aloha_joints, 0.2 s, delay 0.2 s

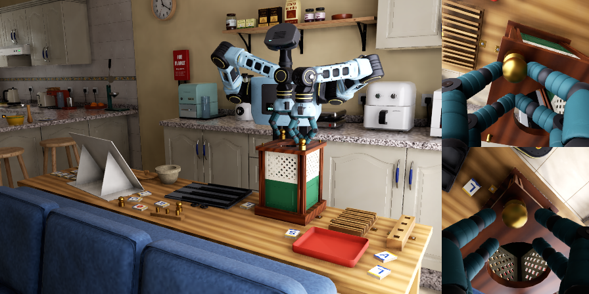R joints 131 1 -112 97 -48 70 140, 362 67 303, -1 -1 -100, -49 87 0, 39, tips 19 -28 131, 19 27 131, -19 27 131, -19 -27 131. L joints 118 35 -114 87 113 -84 139, 519 173 302, 0 0 -100, 4 -100 0, 19, tips 19 17 129, 19 -18 130, -19 -5 125, -19 5 125. Torso joints 718. Base. Camera 1861 415 556, -90 -38 -20, -38 92 -2
[2.056, 0.617, -1.988, 1.524, 1.970, -1.474, 2.420, 0.17, 0.019, 0.017, 0.129, 0.019, -0.018, 0.130, -0.019, -0.005, 0.125, -0.019, 0.005, 0.125, 2.290, 0.019, -1.963, 1.688, -0.843, 1.219, 2.444, 0.35, 0.019, -0.028, 0.131, 0.019, 0.027, 0.131, -0.019, 0.027, 0.131, -0.019, -0.027, 0.131, 0.718, 0.000, 0.000, 0.000]

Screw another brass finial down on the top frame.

[2.000, 0.652, -1.916, 1.486, 1.915, -1.523, 1.312, 0.04, 0.019, -0.007, 0.117, 0.019, 0.021, 0.106, -0.019, 0.018, 0.110, -0.019, -0.018, 0.110, 2.159, 0.040, -1.818, 1.703, -0.997, 1.319, 1.620, 0.34, 0.019, -0.028, 0.132, 0.019, 0.027, 0.131, -0.019, 0.027, 0.131, -0.019, -0.027, 0.131, 0.717, 0.000, 0.000, 0.000]
